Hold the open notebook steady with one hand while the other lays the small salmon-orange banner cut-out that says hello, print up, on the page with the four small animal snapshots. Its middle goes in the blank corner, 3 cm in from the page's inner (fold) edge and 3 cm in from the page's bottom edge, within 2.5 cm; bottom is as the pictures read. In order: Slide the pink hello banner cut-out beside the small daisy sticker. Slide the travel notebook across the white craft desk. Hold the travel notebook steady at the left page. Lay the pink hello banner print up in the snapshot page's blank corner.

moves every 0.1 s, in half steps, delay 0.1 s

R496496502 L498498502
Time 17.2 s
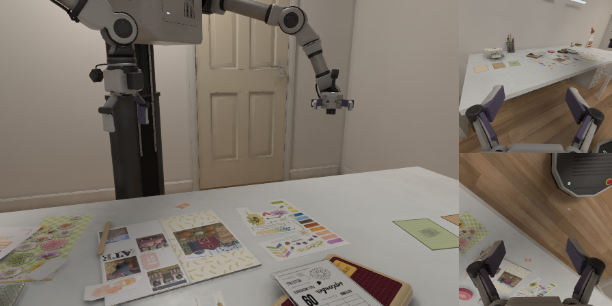C516 R439539441500600500547500588096e383436415 L582536515475507404403500525096e559464580

R496496500
R496498494498506502500
R493498485494512504500
R490496475491520509500
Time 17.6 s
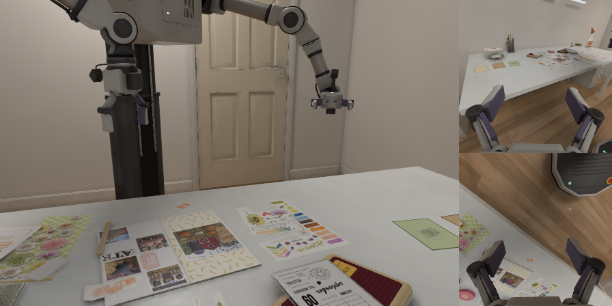C516 R439539440499600499550501587096e383436415 L582536515475507404403500525096e559464580

R489494465487528511500
R490492455481534514500
R493490444477540514500
R501488442473544512500
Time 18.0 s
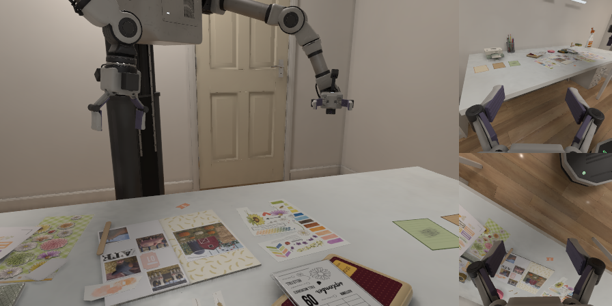C516 R437538431489599490567515573096e393428412 L582536515475507404403500525096e559464580

R509486439469548509500
R521484440464550505500
R533484443460548501500
R546486448457546495500
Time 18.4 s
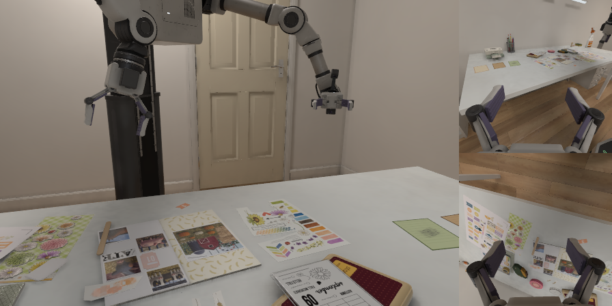C516 R440536418477594473586532540096e416418411 L582536515475507404403500525096e559464580

R557490459459544489500
R566494471461540483500
R571500482462536479500
R574504494466532477500
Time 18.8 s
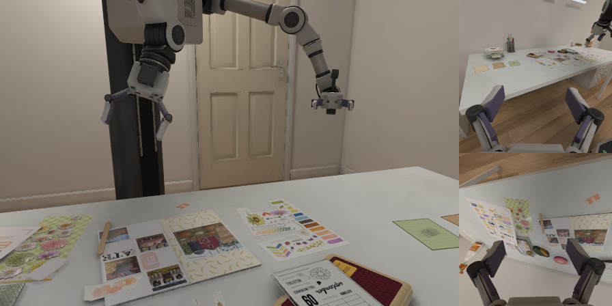C516 R453535409473585454595531501096e448413419 L583536515475507404403500525096e559463580

R573508504472526474500
R569510512476522474500
R560512517482518475500
R552510518486514479500
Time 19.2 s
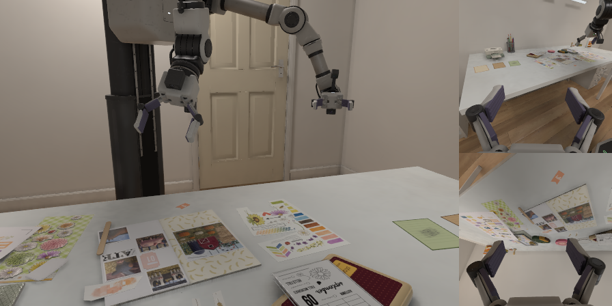C516 R468537410477578442597512478096e473416432 L583536515475507404403500525096e559463580

R538510517491510483500
R523506512493506489500
R511502507
R502500502500500498500
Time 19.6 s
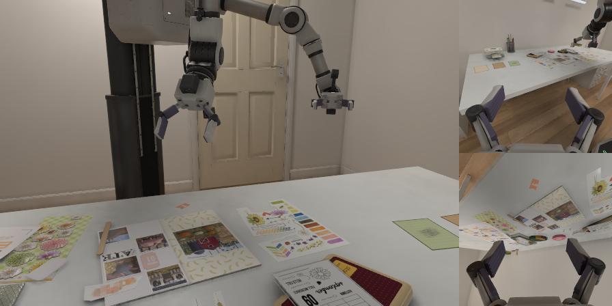C516 R476539413480576438596501471096e483419441 L583536515475507404403500525096e559463580

hold
hold
hold
hold
hold
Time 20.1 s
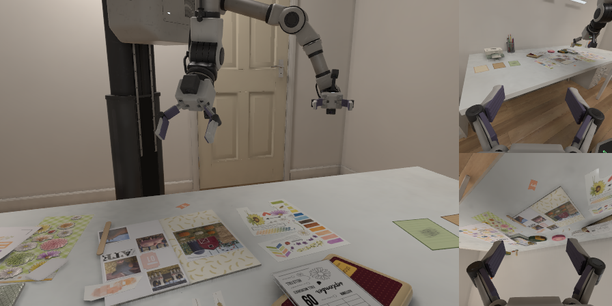C516 R476539413481577439596500471096e483419441 L583536515475507404403500525096e559463580

R496496502
hold
R496496502
hold
hold
